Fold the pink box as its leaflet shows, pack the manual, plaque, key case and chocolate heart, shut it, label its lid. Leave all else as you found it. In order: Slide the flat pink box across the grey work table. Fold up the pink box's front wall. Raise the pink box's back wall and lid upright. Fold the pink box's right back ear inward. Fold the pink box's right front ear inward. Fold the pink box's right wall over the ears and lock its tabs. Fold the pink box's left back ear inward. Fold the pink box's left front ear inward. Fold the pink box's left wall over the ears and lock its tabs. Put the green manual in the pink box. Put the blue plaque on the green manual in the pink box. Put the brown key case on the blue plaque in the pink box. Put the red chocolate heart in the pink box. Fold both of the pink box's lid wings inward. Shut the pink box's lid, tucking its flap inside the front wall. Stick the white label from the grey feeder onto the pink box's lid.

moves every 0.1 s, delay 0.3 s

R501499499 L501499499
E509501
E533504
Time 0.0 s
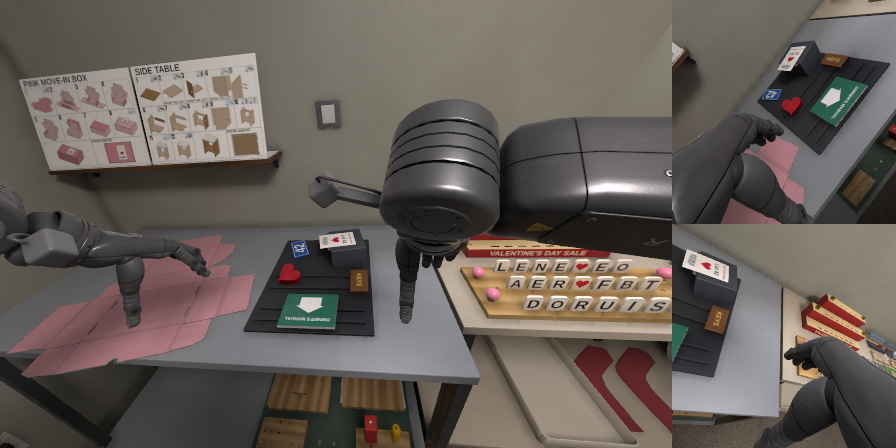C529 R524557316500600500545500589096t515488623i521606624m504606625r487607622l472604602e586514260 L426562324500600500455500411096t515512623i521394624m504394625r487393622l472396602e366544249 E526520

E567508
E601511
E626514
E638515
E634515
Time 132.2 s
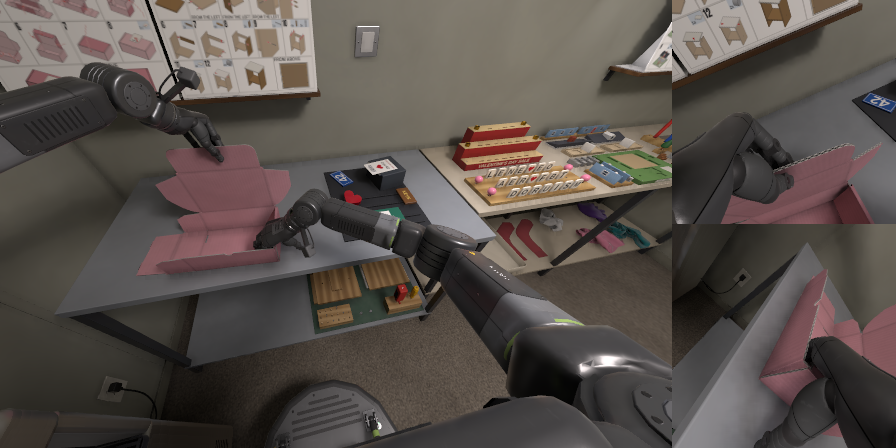C547 R459636358496597524401500484096t515488623i521606624m504606625r488607621l472602603e555589320 L428572387534594507518500402000t509465624i521455624m504452623r487451622l473451609e390530285 E488544

Ri500496501
Ri500495501
Ri500494501m499500500
Ri500494502m500501500
Ri500491503
Ri500490503 L499503498
Ri500492502 Lt501461481m501502499r502506498l499501499
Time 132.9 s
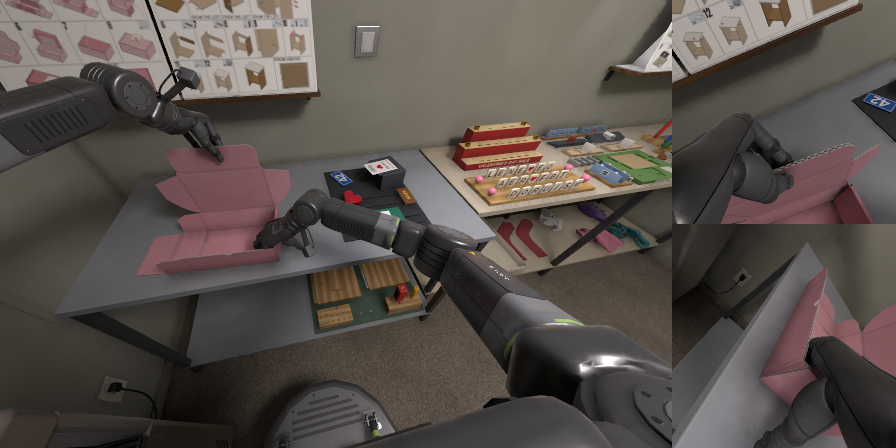C547 R459636358496597524401500484096t515488623i521604624m504605625r488607621l472603603e555589320 L428572387534594507518500402000t509465624i521455624m504452623r487451622l473451609e391530285 E488544

Ri499494501
hold
Lt501461480m500501500l500501500
Ri500495501
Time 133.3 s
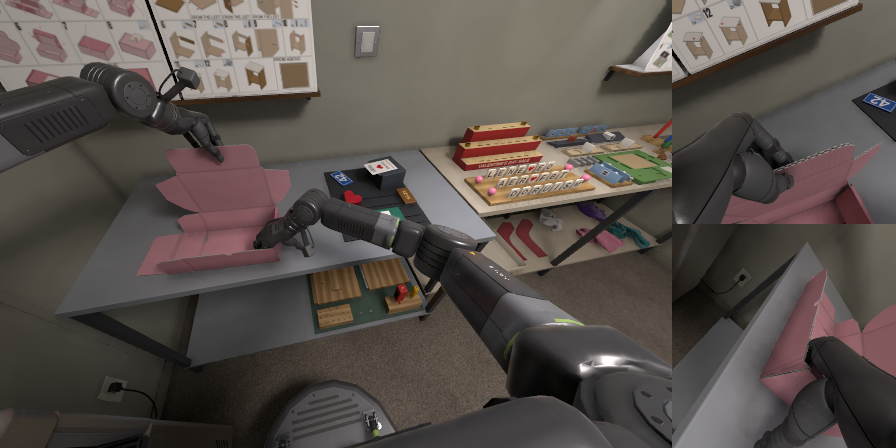C547 R459636358496597524401500484096t515488623i521599626m504606625r488607621l472603603e554589320 L428572387534594507518500402000t509465625i521455624m505452623r487451622l473451609e391530285 E488544

R499496499500500500500
R497491500i500495501
R495485500499500500500i500495501 L500503498
R495482501499501500500 L501503498
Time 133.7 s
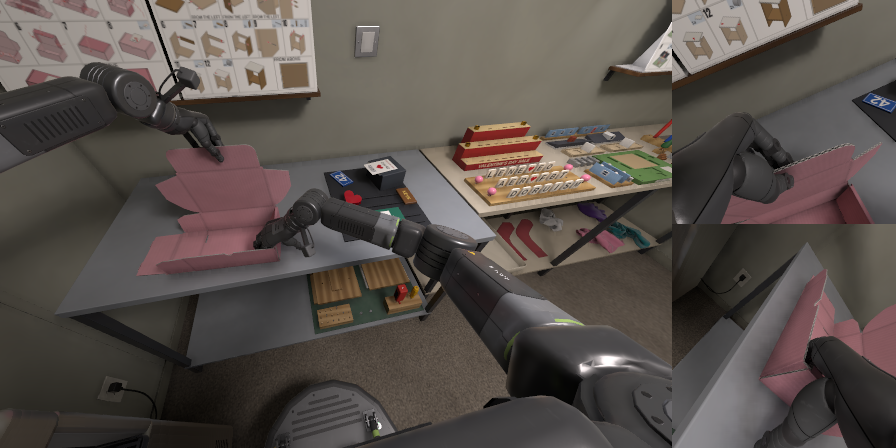C547 R459636358496597524401500484096t515488623i520598626m504606625r488607621l472603603e554589320 L428572387534594507518500402000t509465625i521455624m505452623r488452623l473451609e390530285 E488544

R496479501499501500500 L503502499
R498478501499501500500 L504502499
R500478501499501500500 L505502499i497526484m500501499l501501500
R501478502499501500500i500499500
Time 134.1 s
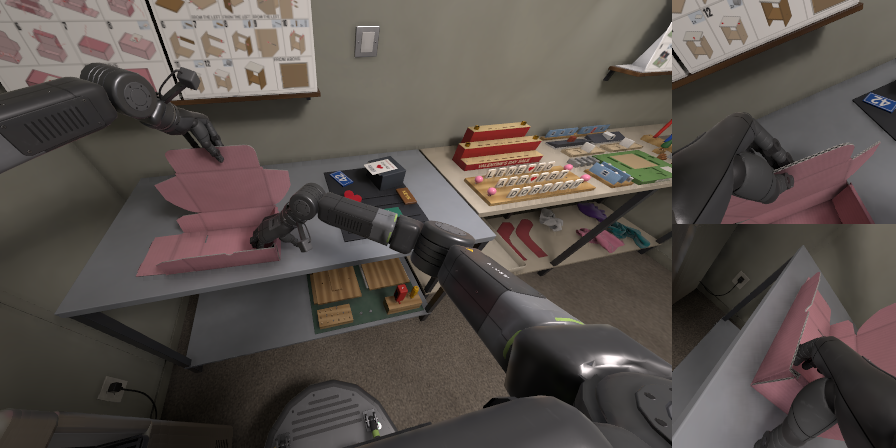C547 R457631358496597523401500485096t515488623i521595627m504606625r488607621l472603603e552586322 L428573387533594507518500402000t509465625i521455624m505451623r488452622l473451609e391530285 E488544

R502482506
R501488513
R500494519
R498497521i500499501
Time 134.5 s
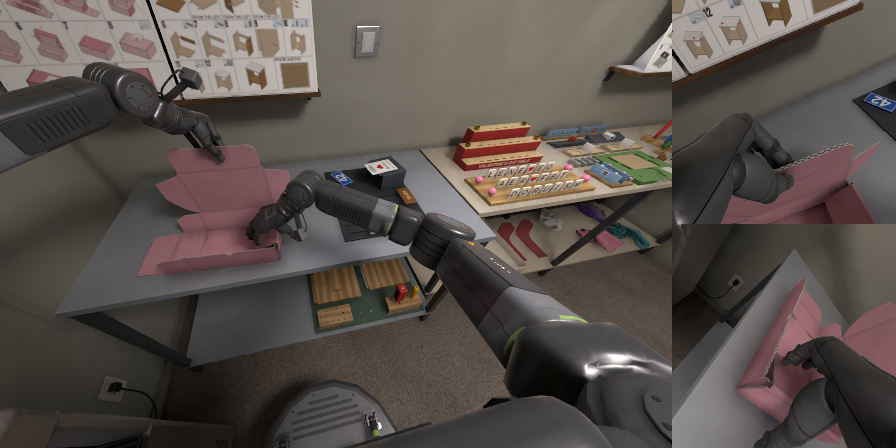C547 R457622359497598521401500486096t515488623i521595627m504606625r488607621l472603603e552582323 L429573388533594507518500402000t509465624i521454624m505451623r488451623l473451609e391530285 E488544

R499499521
R499499521500500500500i500501500
R499499521i500503499 Lt503462481r501506497l501502499
R499498521i499504498
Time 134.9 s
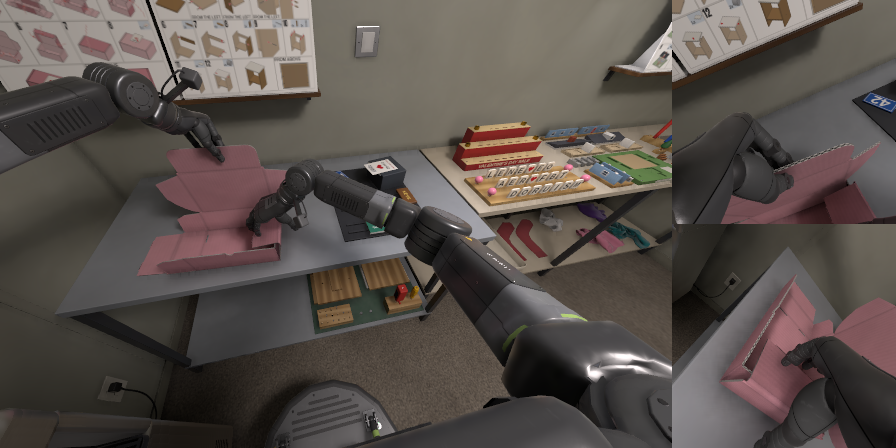C547 R457620366497598521401500486096t515488623i521595627m504606625r488607621l472603603e547579324 L429573388533594507518500402000t509465624i521455624m505451623r488451623l473451609e391530285 E488544

R500498515i499505498
hold
R501500501
Ri500500501
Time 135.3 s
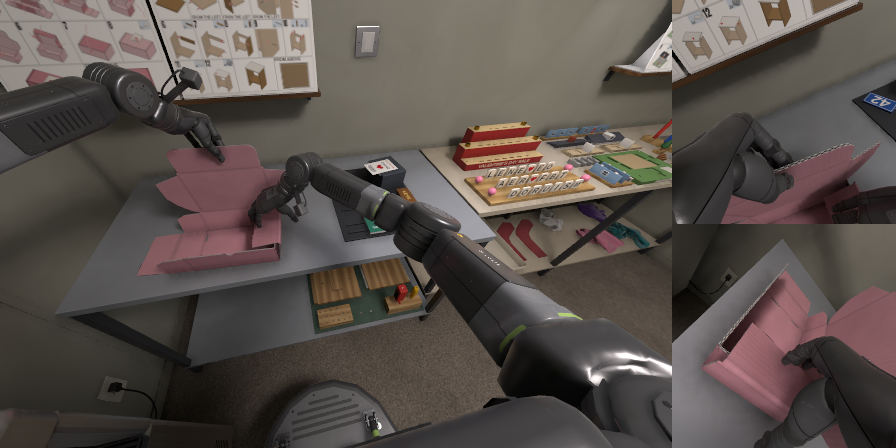C547 R456620375497598520401500486096t515488623i521598626m504606625r488607621l472603603e542577324 L429573387533594507518500402000t509465624i521455624m505451623r488452622l473452609e391530285 E488544

Ri500498501
R501499499
Ri501497500
hold
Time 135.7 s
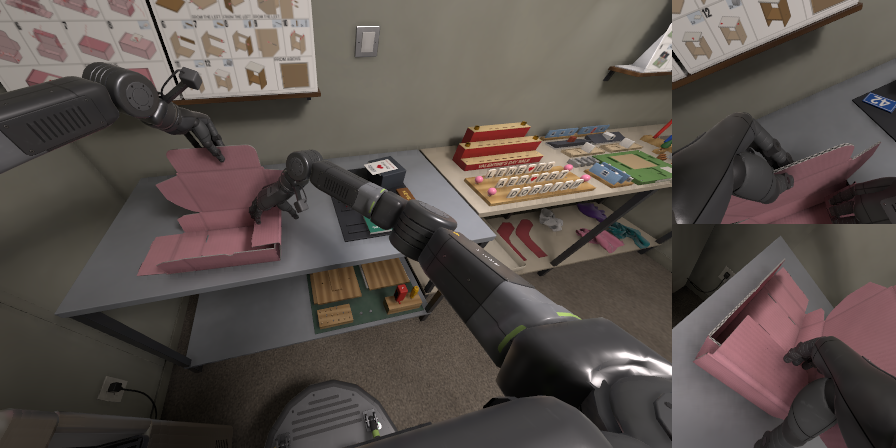C547 R456620376497598521401500486096t515488623i520601626m504606625r488607621l472603603e541577324 L429573387533594507518500402000t509465624i521455624m505451623r488452622l473452609e391530285 E488544

Ri501499500
Ri500496501
Ri500495502
hold
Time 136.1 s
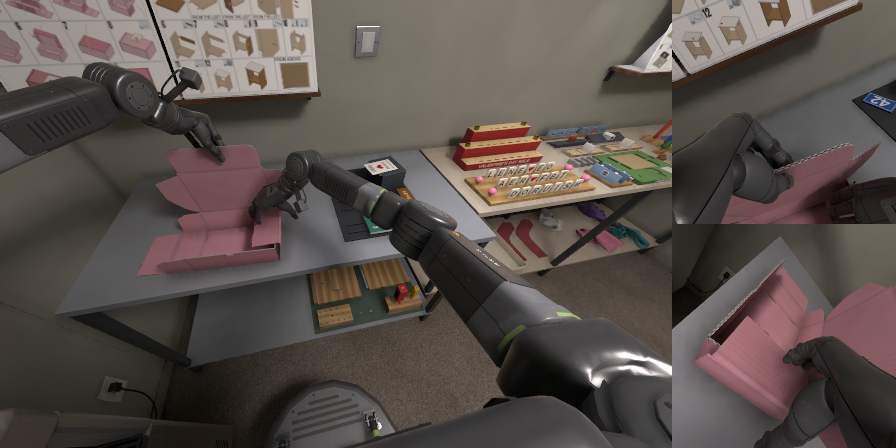C547 R456620376497598521401500486096t515488623i521599625m504606625r488607621l472603603e541577324 L429573387533594507518500402000t509465624i521455624m505451623r488452622l473452609e391530285 E488544

Ri501497501
Ri501498500
Ri501500499
hold
Lt504461481r501507497l502501499
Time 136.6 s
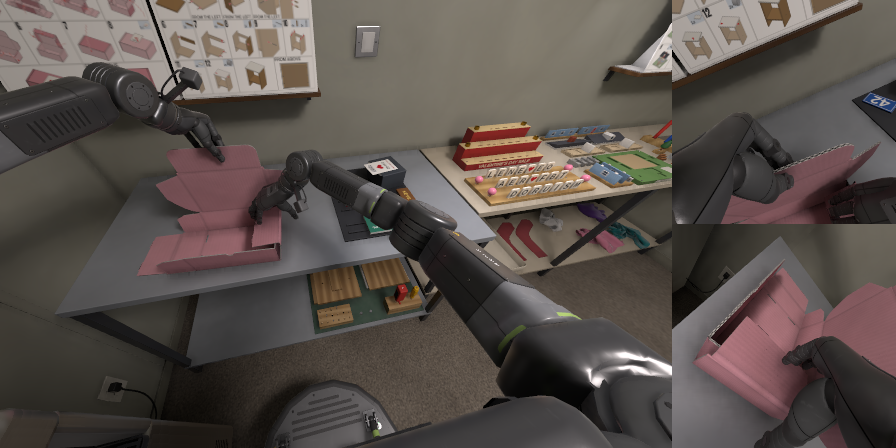C547 R456620376497598521401500486096t515488623i521598627m504606625r488607621l472603603e541577324 L429573387533594507518500402000t509465624i521455624m505451623r488452622l473452609e391530285 E488544

Ri500497501
Ri500496502
Ri500495502 Lr502507496l501500500
Ri500497501
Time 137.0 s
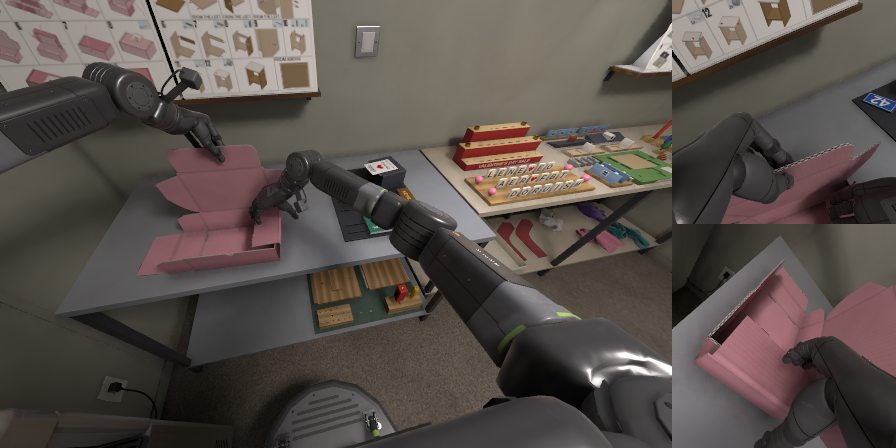C547 R456620376497598521401500486096t515488623i521599625m504606625r488607621l472603603e542577324 L429573387533594507518500402000t509465625i521455624m505451623r487452622l474451609e391530285 E488544

Ri500498500
Ri500500499
Ri500501499 Lr501506497l499500500
hold
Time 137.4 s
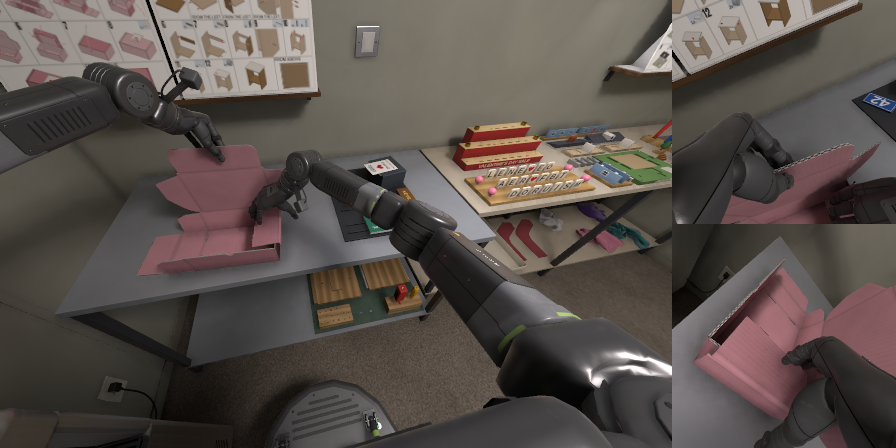C547 R456620376497598521401500486096t515488623i521597627m504606625r488607621l472603603e542577324 L429573387533594507518500402000t509465624i521454624m505451623r488451622l474451609e391530285 E488544

Ri500497501
R502501499
R503506500i500495502
R506511501501500500500i500497501e503503500
R507514502i500498500
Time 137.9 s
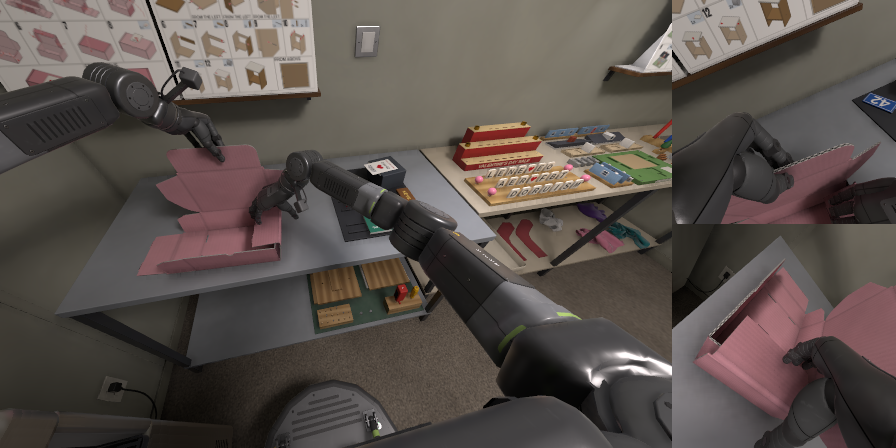C547 R456620376497598521401500486096t515488623i521598626m504606625r488607621l472603603e542577324 L429573387533594507518500402000t509465624i521454624m505451623r487451622l473450609e391530285 E488544

R507513502502500499500
R505510501501500499500 L503502499
hold
Ri500493502
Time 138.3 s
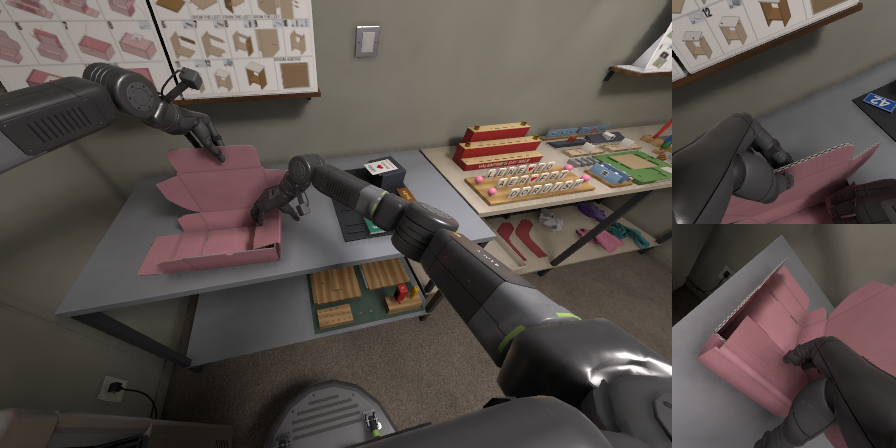C547 R457624376496598522401499486096t515488623i521601625m504606625r488607621l472603603e543578324 L429573388533594507518500402000t509465624i521454624m505451623r487451622l473450609e391530286 E488544

Ri500492502 Lt505461481r502507497l501501500
Ri500491502
Ri500492502
Rt501504501i500487503
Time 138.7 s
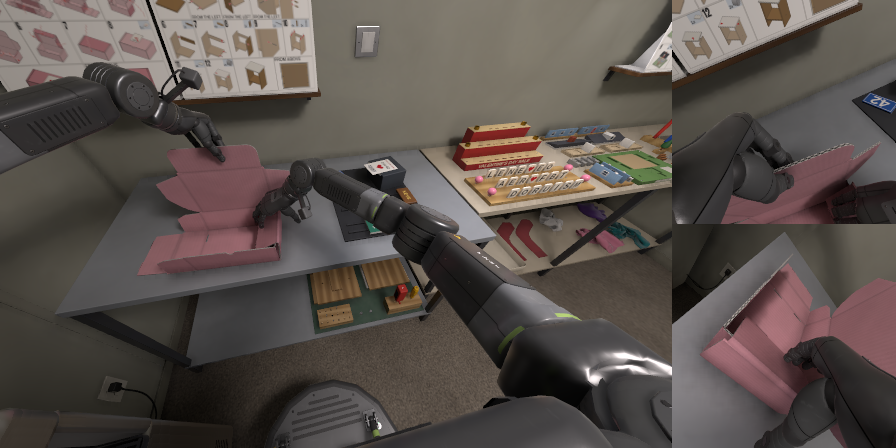C547 R457625376496597522401499486096t515488623i521601625m504606625r488607621l472603603e543579324 L429573388533594507518500402000t509465624i521454624m505451623r487451622l473450609e391530285 E488544

Rt504521502i500486503 Lr500506497l500501499
Rt505533503
Rt504535502
Rt503526500 Lr502507497l499500500
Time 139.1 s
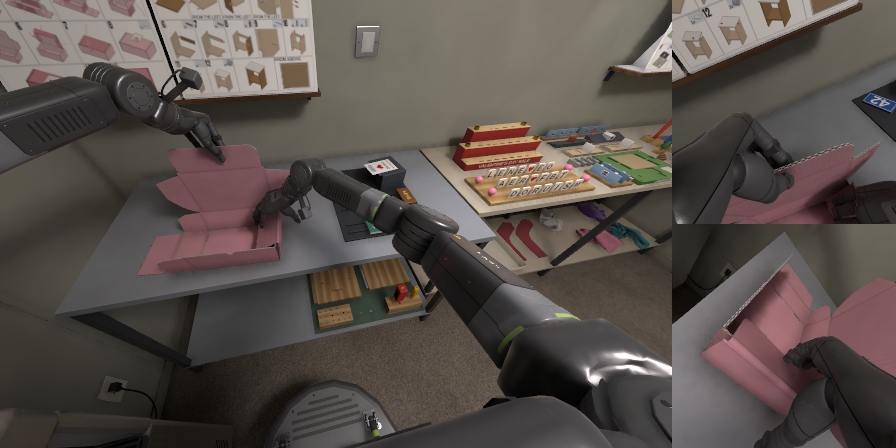C547 R457625376496597522401499486096t515490623i521598626m504606625r488607621l472603603e543579324 L429573388534594507518500402000t509465625i521454624m505451623r488451622l474451609e391530286 E488544

Rt502521499
hold
R504500501
Lr500506497
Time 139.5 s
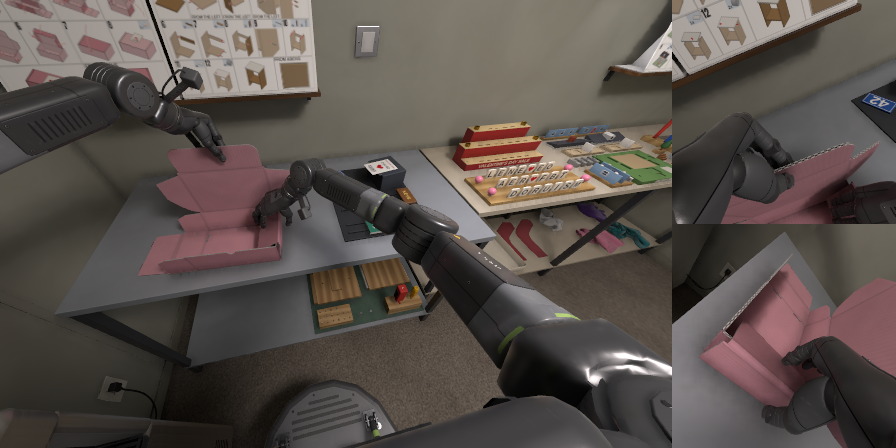C547 R457625376496597522401499486059t520527626i521596627m504606625r488607621l472603603e543579324 L429573387534594507518500402000t509465625i521454624m505451623r488452622l474451609e391530285 E488544

Rt500503499
Rt499502498
Rt497499499 Lr502507496l501500500
Rt497498499
Rt497500498
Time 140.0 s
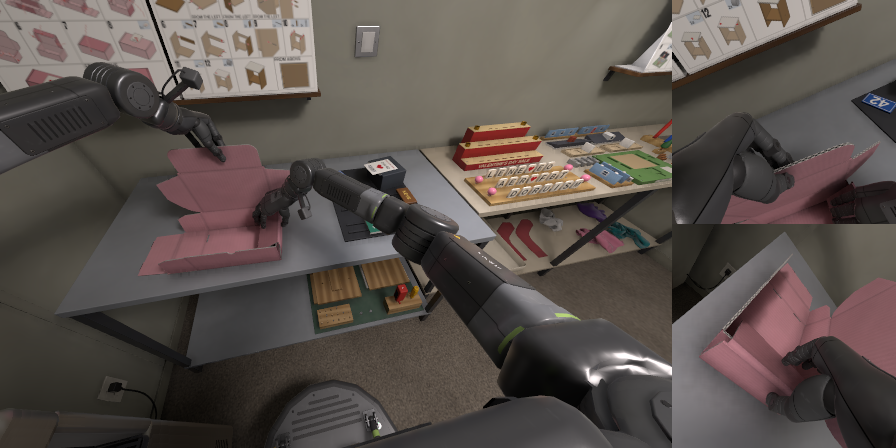C547 R457625376496597522401499486049t521537625i521596627m504606625r488607621l472603603e543579324 L429573387534594507518500402000t509465625i521454624m505451623r487452622l473451609e391530285 E488544

R503502500t500503499 Lr501505497l499501500
R503508500t502503500
R503515500t503505500
R503519500501500499500t503509499
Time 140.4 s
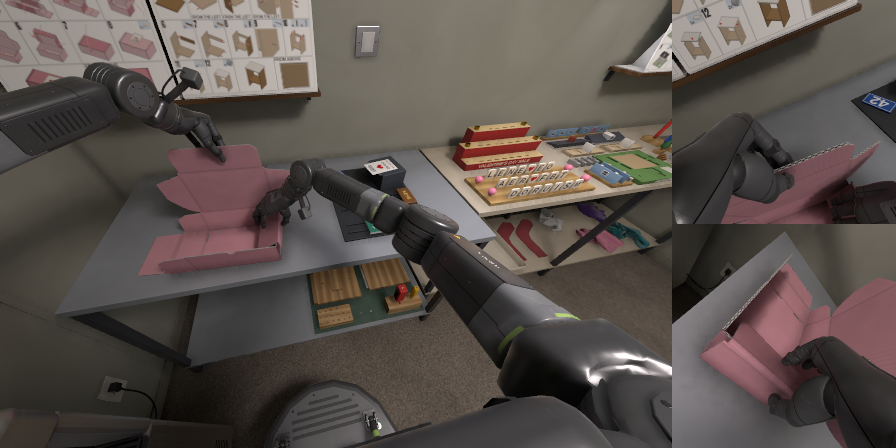C547 R457625376496597522401499486050t518536623i521595627m504606625r488607621l472603603e543579324 L429573387534594507518500402000t510465625i521454624m505451623r488452622l474451609e391530285 E488544

R503519501t502502500
R502518500502500500500t501497502 Lt505461481r500504498l501501499
R501516499t500494502
R501510499
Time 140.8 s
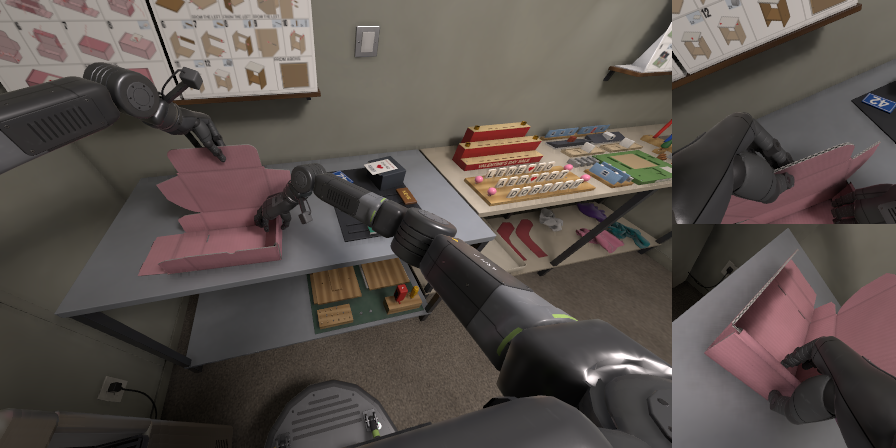C547 R458631376497597523401500486040t521542623i520589628m504606625r488607621l472603603e542582322 L429573387534594507518500402000t510465625i521454624m505451623r488451622l473451609e391530285 E488544

Li497525484r501506497l501500500
hold
hold
hold
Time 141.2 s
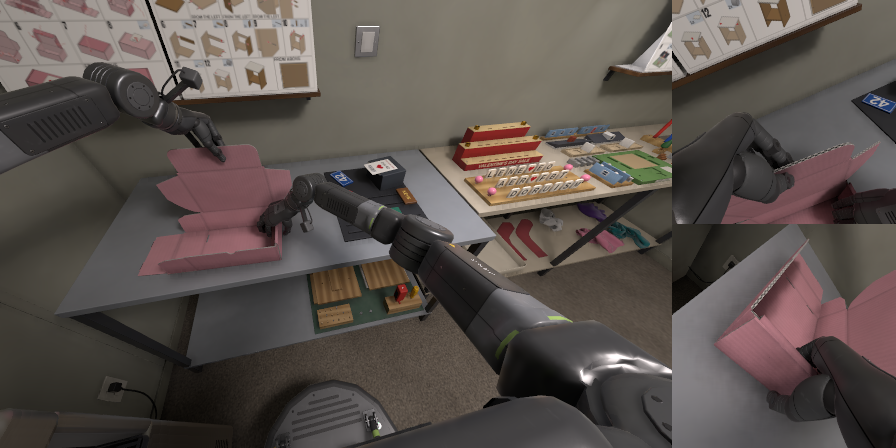C547 R458636376497597524401500486045t521538625i520588628m504606625r488607621l472603603e542584322 L429573387534594507518500402000t510465625i521454624m505451623r488451622l474451609e391530285 E488544

hold
hold
R502499498
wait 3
Rt503518492i501507498m500490500r500493501l500493504
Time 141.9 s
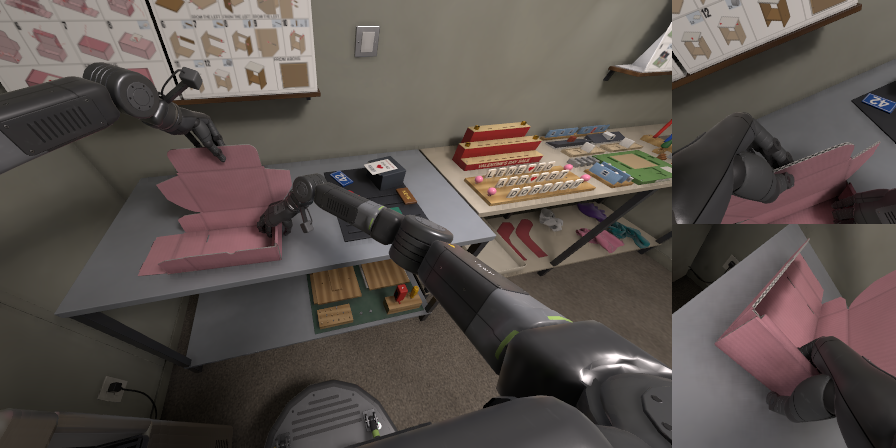C547 R458636376497597524401500486045t521537625i520588628m504606625r488607621l472603603e542584321 L429573387534594507518500402000t510465625i521454624m505451623r488451622l475450609e391530285 E488544

Ri501501499m500483501r499483503l497491505
Ri501499500m499483501r498483503l496485506
Rt501513493m499487501r498483502l497485505
Rt500517491i500497500m499488501r499483500l498485504
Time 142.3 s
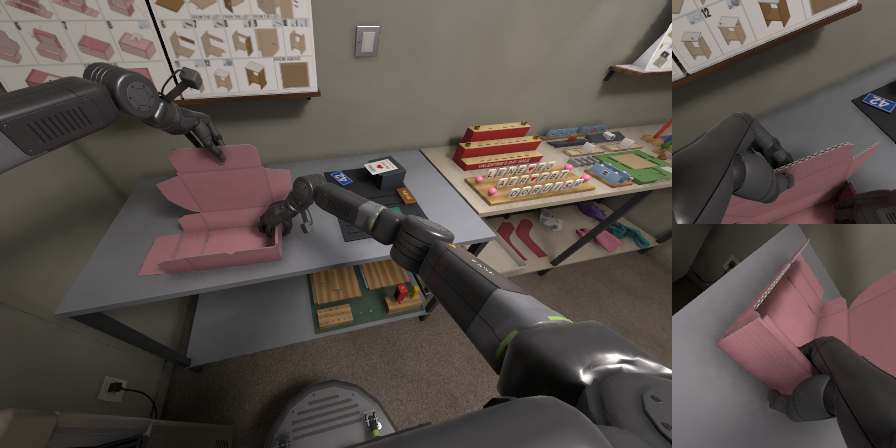C547 R458636376497597524401500486033t523547621i521593627m504598626r487600623l472597606e542584321 L429573387534594507518500402000t510465625i521454624m505451623r488451622l475450609e391530285 E488544

Rt499520489m499488501r501484499l500487502
Rt498520488i501501499m500488500r501484498
Rt497518489m500487499r502484497l501495500
Rt496515490m501486498r502484497l502495500
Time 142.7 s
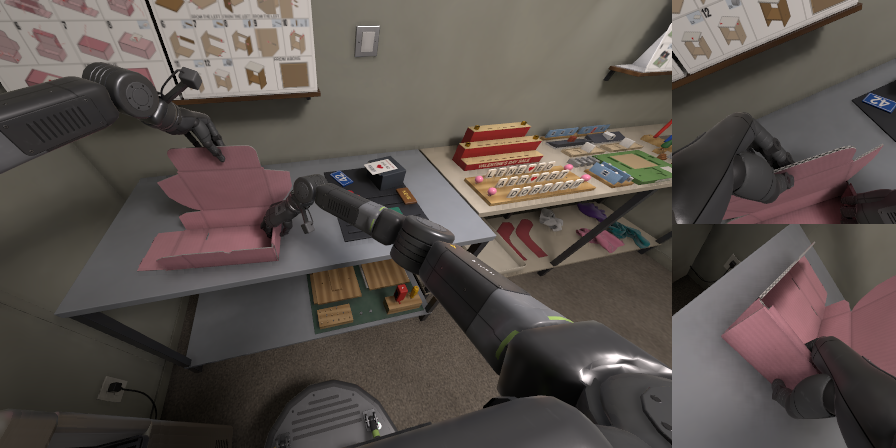C547 R458637376497597524401501486015t523556617i521589627m503583627r486580624l468579612e542584321 L429573387533594506518500402000t509465624i521455624m505451623r487450622l474449609e391530285 E488544

hold
hold
hold
Rt493500499r501486497l501497499
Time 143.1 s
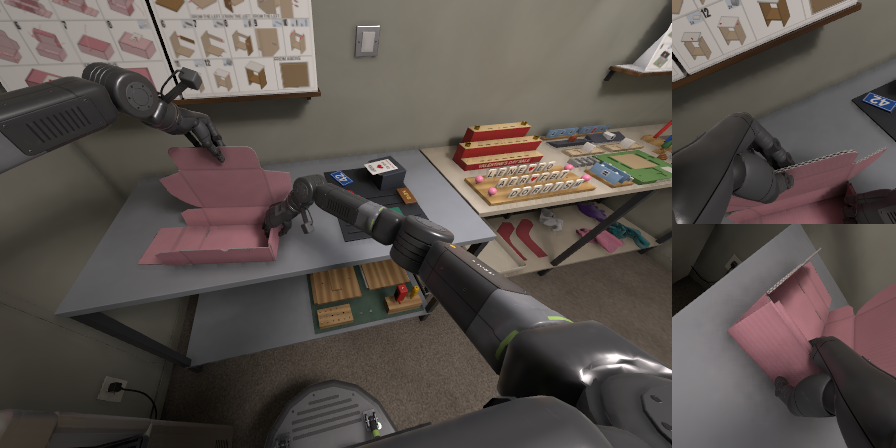C547 R458637376497597524401501485012t521557617i522590627m503576628r486574624l470573612e542584321 L429573387533594506518501402000t509465624i521455623m505451623r487449622l474448610e391530285 E488544

Rt492500499
Rt497494503i499490500m501487498l501494499
Ri500483500m501488498r502485496l501492499 Lt507461480i497524485
Rt500501501i500485500m501488498r502485495l502493498
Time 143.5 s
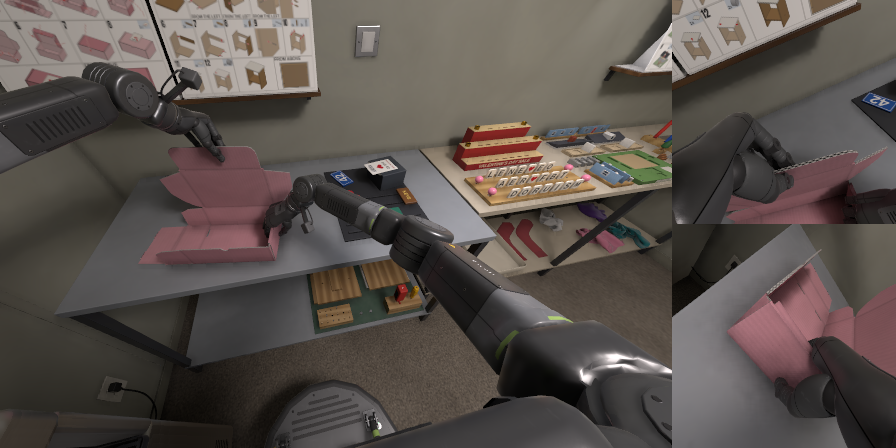C547 R458636376497597524401501485015t519552619i522590627m503573627r486570624l471570611e542584321 L429573387533594506517501402000t509465624i521455624m505451623r487449622l474448610e391530285 E488544

Rt501507499i500488500m501487496l502495498
Rt501511497i499489500l502496498
Ri499489499m500490497r501490496l502494498
R503500500i499489498m500491497
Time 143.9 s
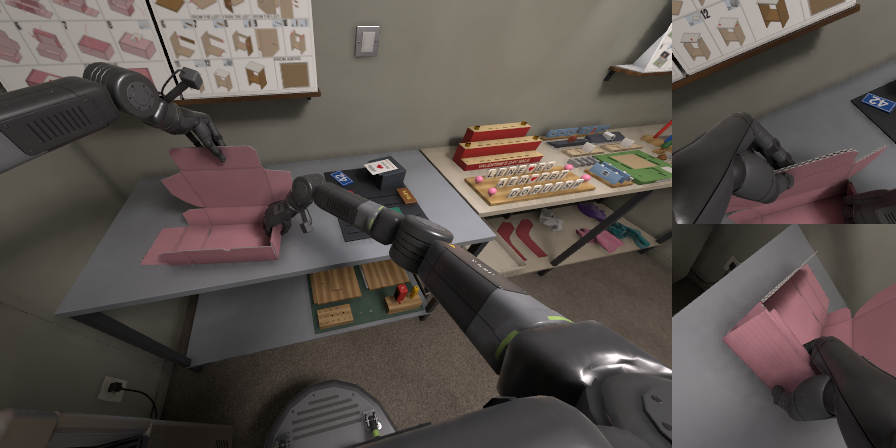C547 R457636376497597524401500485009t519546622i522574627m504566627r487564623l472563609e542584321 L429572387534594507517501402000t509465624i521455624m505451623r487449622l475448609e391530285 E488544

Rt501511495i500488497l502494499
hold
Ri500491498l500501501
Ri499487497r501491496l499503501
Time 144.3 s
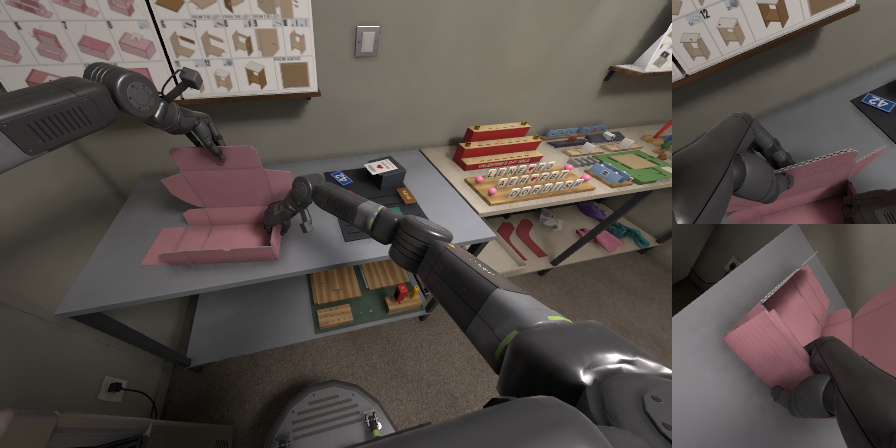C547 R457636376497597524401500485004t519546623i521566627m504564627r487563622l473561608e542584321 L429573387534594507517501402000t509465624i521455624m505451623r487449622l475448609e391530285 E488544

Rr501490496l498504501
hold
R504501500501501500500l500499500
R505501500506501501500
R505501499512501502500
R505502499516500502500
R506502499516500502500
